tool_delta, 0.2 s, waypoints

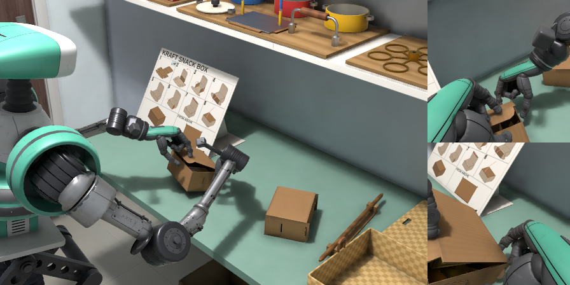R 11 926 1451, -33 90 28, 33 -17 93, 33, tips 15 12 124, 17 77 125, 6 43 74, -10 41 66, -21 39 60. L -94 853 1423, 48 86 -16, -81 37 -46, 16, tips 15 -26 124, 15 -71 126, 7 -43 74, -10 -40 66, -21 -39 59. Base. Camera 984, 0 49 87, 100 0 0

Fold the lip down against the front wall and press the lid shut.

R501500499500500499498t500500500i500498500m500500500r500500500l500500500 L499499502499500500502t500500500i499497500m500500500r500500500l500500500 B500500500
